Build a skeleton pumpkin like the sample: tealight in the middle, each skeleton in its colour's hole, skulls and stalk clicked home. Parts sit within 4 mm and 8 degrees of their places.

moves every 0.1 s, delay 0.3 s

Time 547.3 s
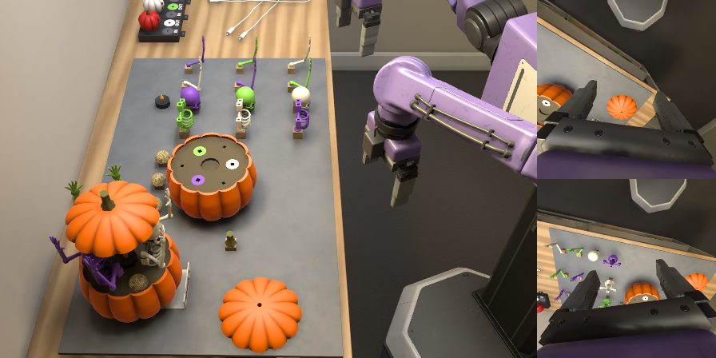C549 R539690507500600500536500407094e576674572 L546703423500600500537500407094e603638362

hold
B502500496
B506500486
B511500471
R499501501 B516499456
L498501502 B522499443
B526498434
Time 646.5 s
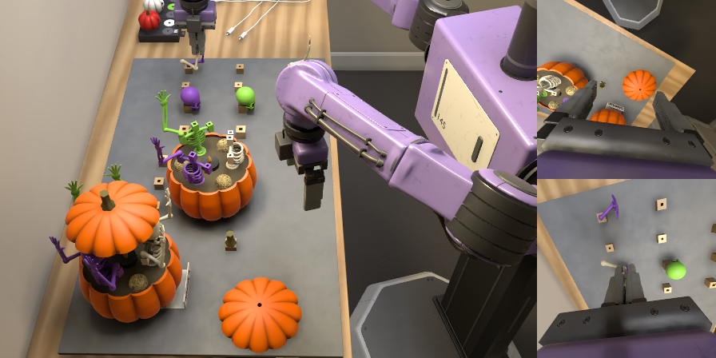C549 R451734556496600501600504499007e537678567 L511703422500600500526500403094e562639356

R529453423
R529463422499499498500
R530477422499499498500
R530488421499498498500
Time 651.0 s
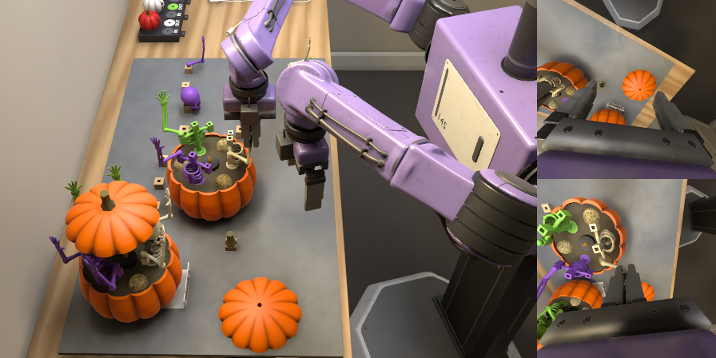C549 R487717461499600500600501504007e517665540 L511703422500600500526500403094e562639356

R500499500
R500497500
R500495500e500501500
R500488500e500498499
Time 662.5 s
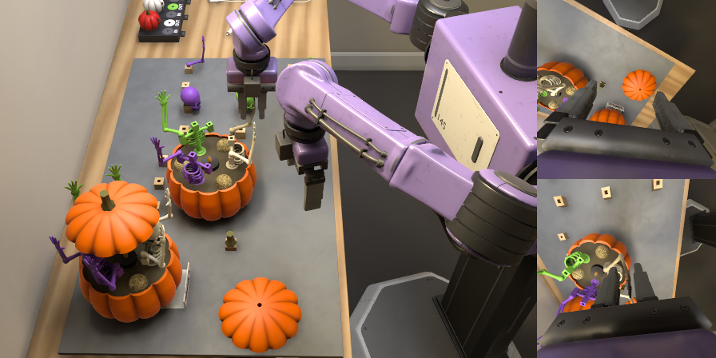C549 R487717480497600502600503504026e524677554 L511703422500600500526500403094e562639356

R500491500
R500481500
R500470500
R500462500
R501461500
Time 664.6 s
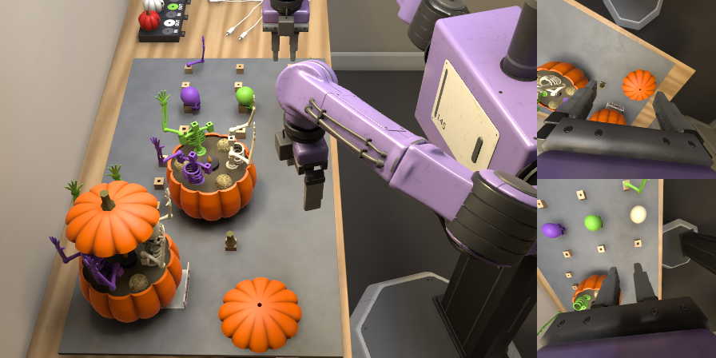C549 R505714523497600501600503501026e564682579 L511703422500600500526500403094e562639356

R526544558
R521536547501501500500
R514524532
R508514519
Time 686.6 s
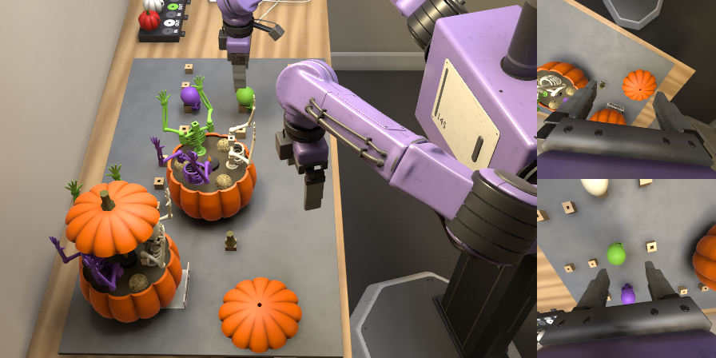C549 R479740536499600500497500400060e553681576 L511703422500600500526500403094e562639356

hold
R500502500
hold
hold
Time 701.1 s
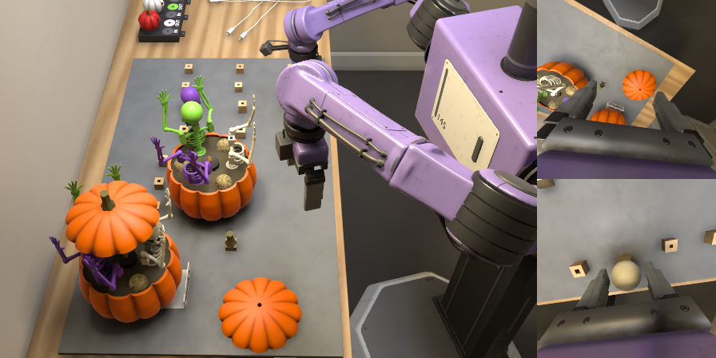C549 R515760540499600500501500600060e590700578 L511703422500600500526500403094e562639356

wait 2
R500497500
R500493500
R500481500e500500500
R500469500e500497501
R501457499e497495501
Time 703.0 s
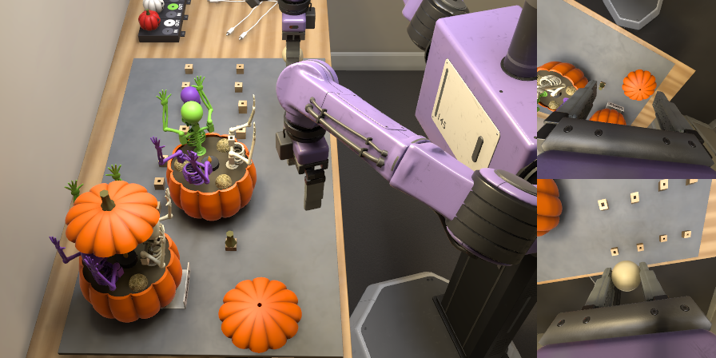C549 R507717527499600500500500600043e572686580 L511703422500600500526500403094e562639356

R464452427500499501500
R464462428500499501500
R464474429500499502500
R465488432
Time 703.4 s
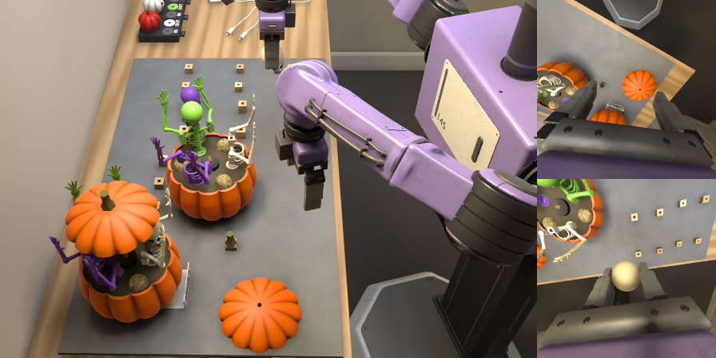C549 R496701505498600501499499600043e545674572 L511703422500600500526500403094e562639356

R468500437499499502500
R473515449e470502459
R480528463e477513471
R487540479500499501500
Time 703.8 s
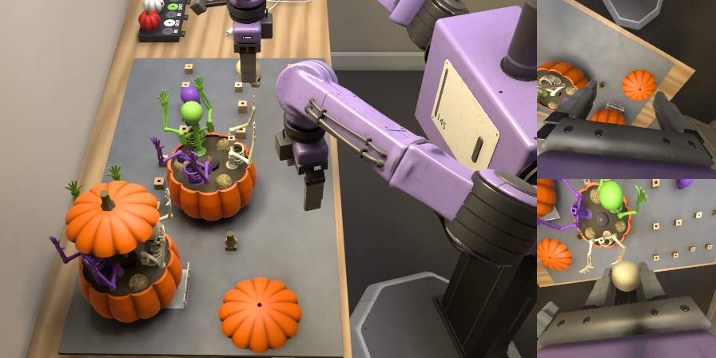C549 R486693485498600501498499600043e527662554 L511703422500600500526500403094e562639356

R493548490
R497548497
R499543500
R500530500
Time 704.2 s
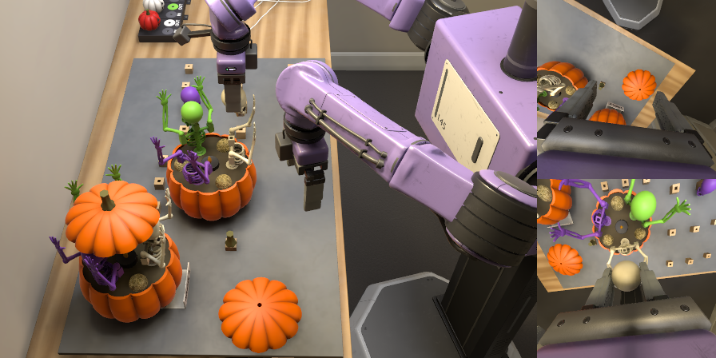C549 R479701471497600501497499600043e519664543 L511703422500600500526500403094e562639356

R500519501
R500510500
hold
hold
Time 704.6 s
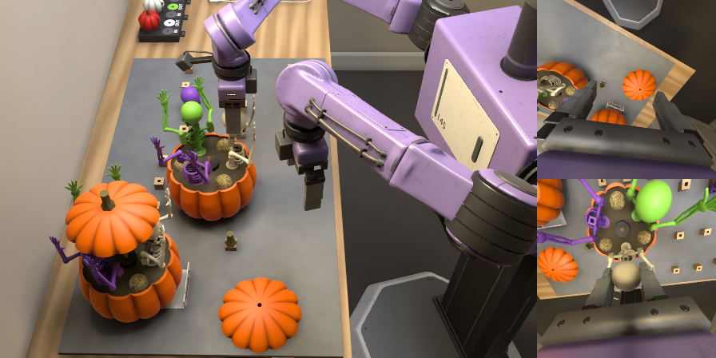C549 R478713470497600501496499600043e518670544 L511703422500600500526500403094e562639356

hold
hold
hold
hold
R501502500
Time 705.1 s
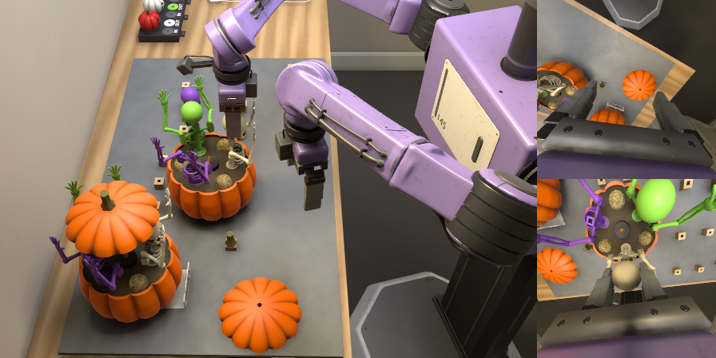C549 R478715470497600501496499600043e518671544 L511703422500600500526500403094e562639356

R501504500
R501506500
R500507500
R500507500
R500508500e499507500
R500507500
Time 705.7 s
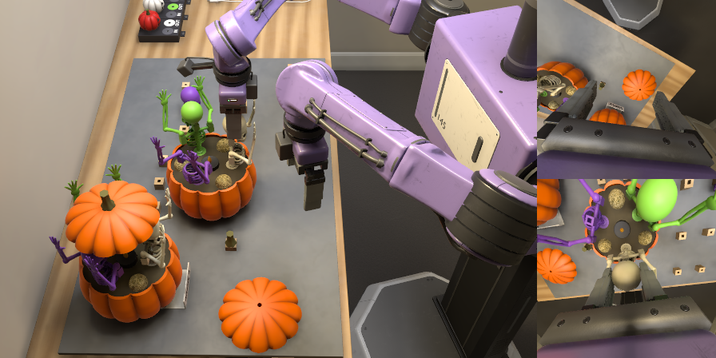C549 R479716470497600501496499600043e518671544 L511703422500600500526500403094e562639356

R500507500
R500506500
hold
hold
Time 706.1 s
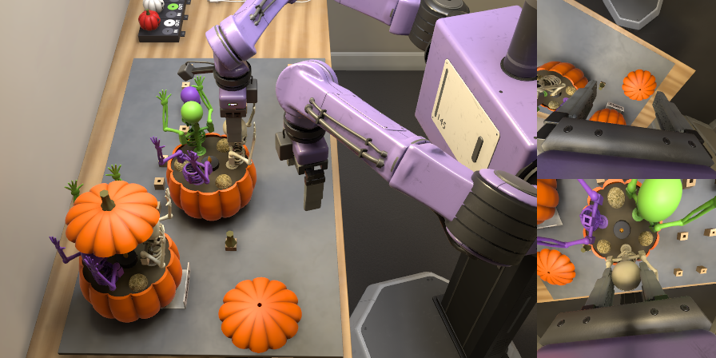C549 R478719470497600501496499600043e518673544 L511703422500600500526500403094e562639356

R500500500
hold
hold
hold
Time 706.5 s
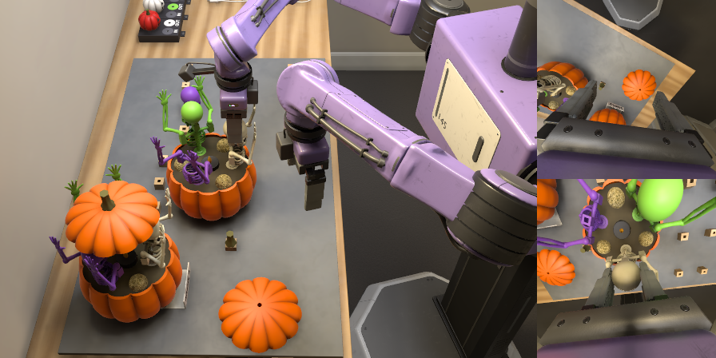C549 R479719470496600501496499600043e518674545 L511703422500600500526500403094e562639356

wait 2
R500501500
R500503500
R500505500
R500507500
R500508500
R500510500
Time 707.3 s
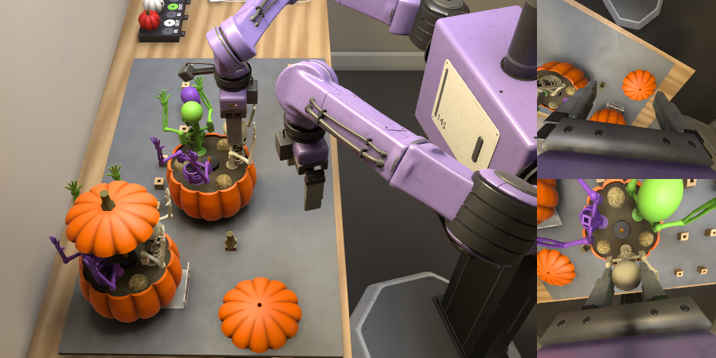C549 R479719470497600501496499600043e518674545 L511703422500600500526500403094e562639356

R499512500
R499514500
R499515500
R499517500
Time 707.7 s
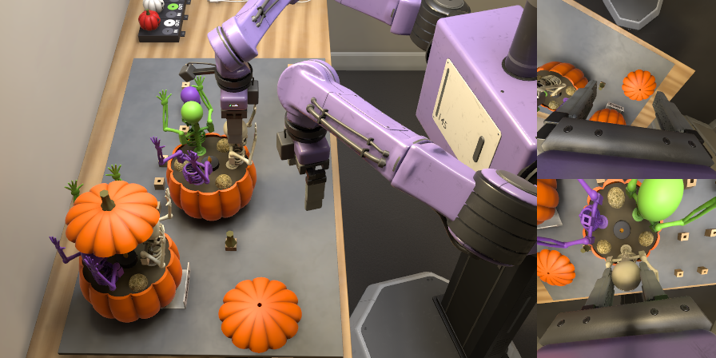C549 R479719470496600501496499600043e518674545 L512703422500600500526500403094e562639356

R497502500500500500500
R498501500500500499500
hold
hold
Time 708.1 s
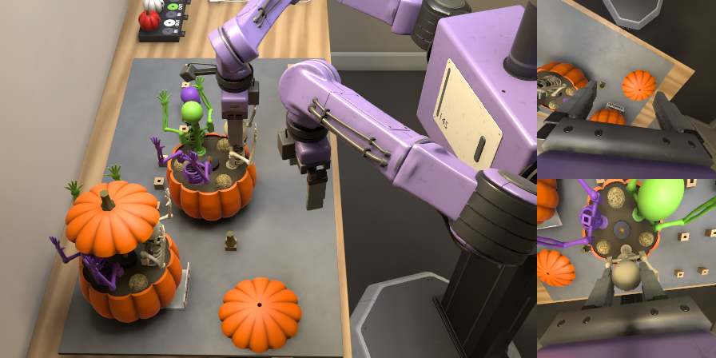C549 R479719470495600501496499600043e518674545 L512703422500600500526500403094e562639356

R500502500
hold
hold
R500502500500500499513
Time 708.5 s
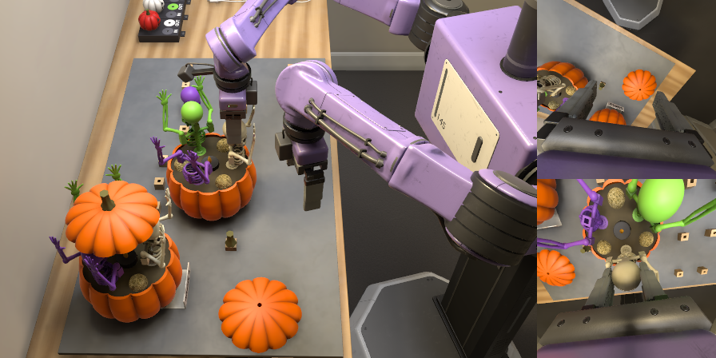C549 R478719470496600501496499600043e518673544 L511703422500600500526500403094e562639356

hold
hold
hold
hold
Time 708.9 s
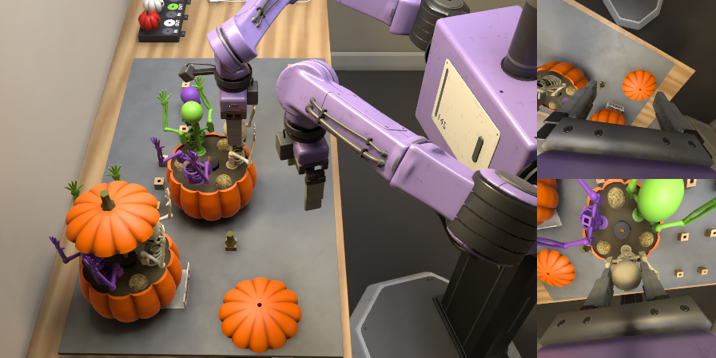C549 R478720470496600501496499600057e518673545 L511703422500600500526500403094e562639356

R501497500
R500494500
R500483500
R500470500
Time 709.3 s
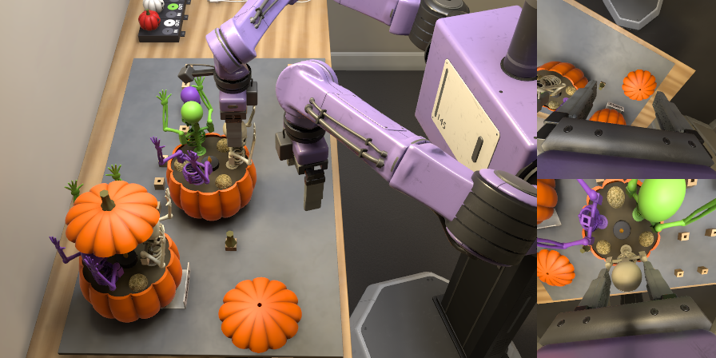C549 R479720470497600501496499600056e517673544 L511703422500600500526500403094e562639356

R500458500
R500451502e502479496
R496455509499500500500
R491464520499500500504
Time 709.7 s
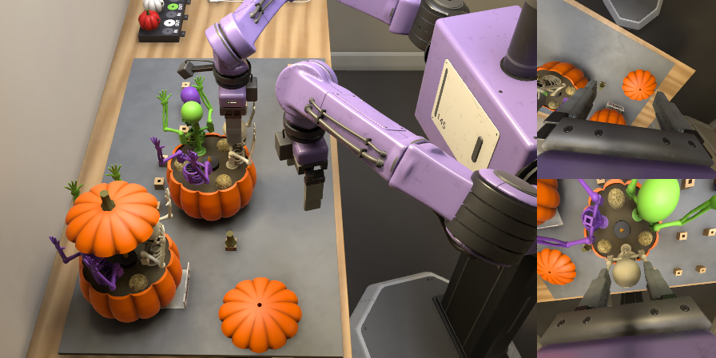C549 R478716470497600501496499600056e518671544 L511703422500600500526500403094e562639356

R483478536
R475488553500501499500
R469496565
R465499572500502499500e515512525
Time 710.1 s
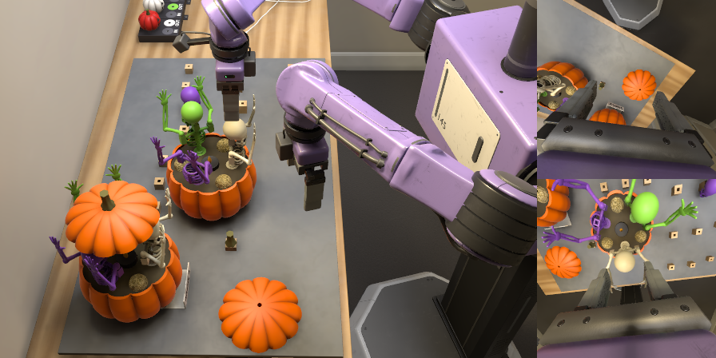C549 R478703471496600501496499600057e519665544 L511703422500600500526500403094e562639356

R464502576e513515522
R464506577500502499500
R464515577
R464526577
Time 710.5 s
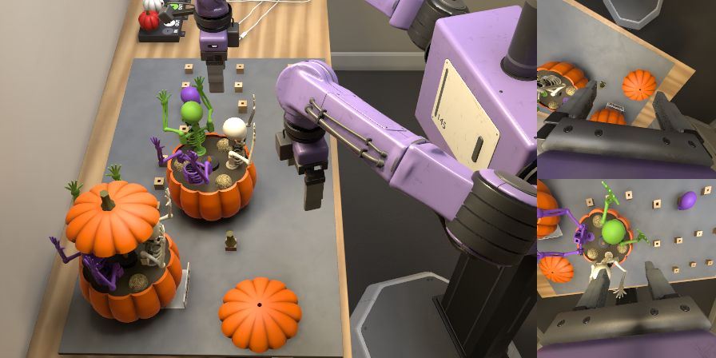C549 R469699490497600500497500600060e523666551 L511703422500600500526500403094e562639356

R464538577501502500500
R465548575
R469554566501502500500
R475556554e498521501
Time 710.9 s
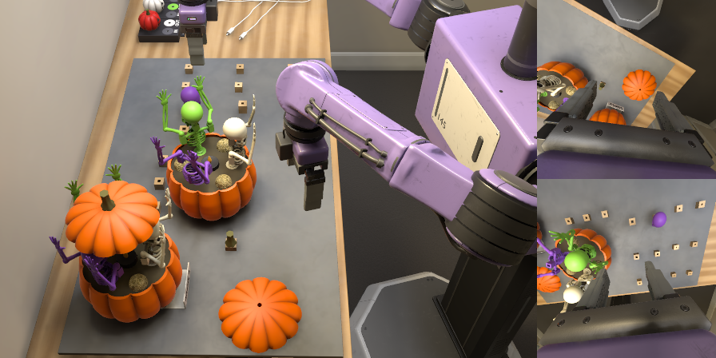C549 R457702514499600500499500600060e527671556 L511703422500600500526500403094e562639356

R483557537e498522501
R490557521
R495558510
R498557503
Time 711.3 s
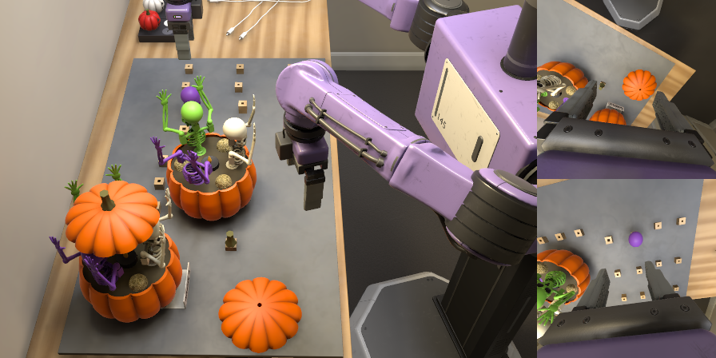C549 R447717535500600500501500600060e527677558 L511703422500600500526500403094e562639356

R499553501
R500546500
R500534500
R500522500
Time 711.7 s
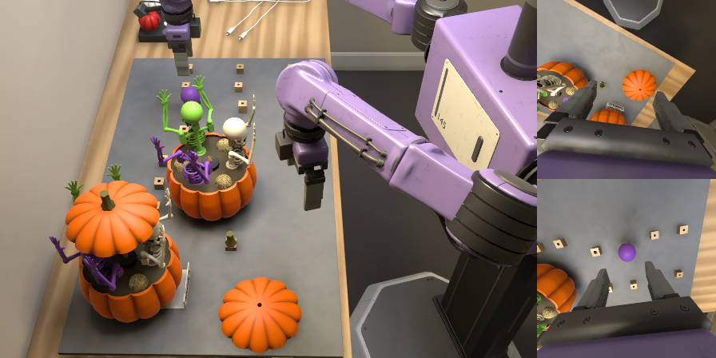C549 R445735541499600500501500600060e527683558 L511703422500600500526500403094e562639356

R500512499
hold
hold
hold
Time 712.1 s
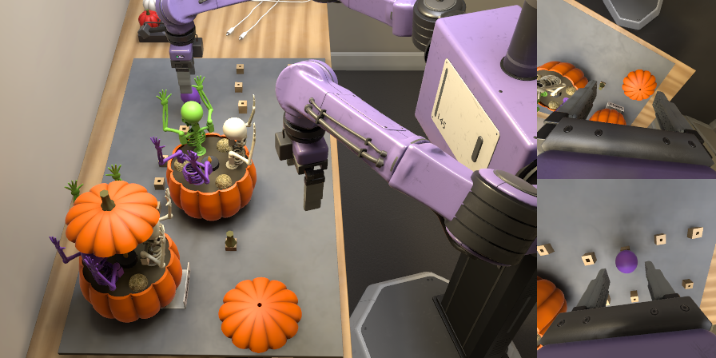C549 R445748541499600500501500600060e527686558 L511703422500600500526500403094e562639356

hold
R501502500
R501505501
R501512501
R501519501
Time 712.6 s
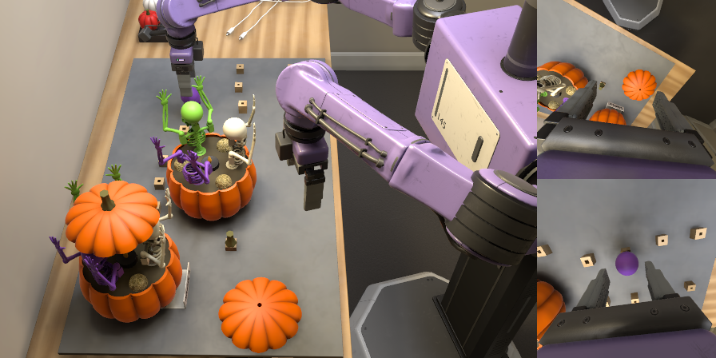C549 R445749541499600500501500600060e527686558 L511703422500600500526500403094e562639356

R500525500e499511497
R500526500
R500521499
R500515500
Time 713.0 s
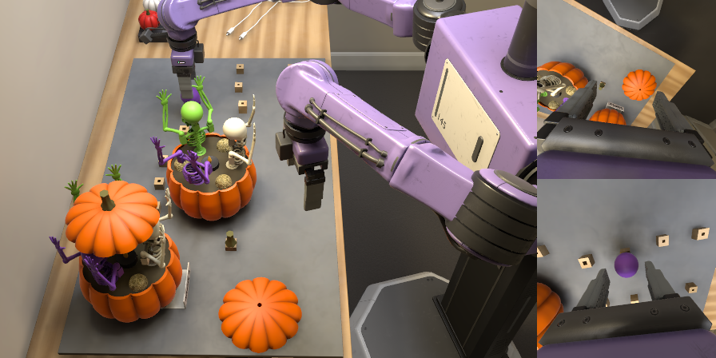C549 R445752541499600500501500600060e527687558 L511703422500600500526500403094e562639356

hold
hold
hold
R500500500500500500470
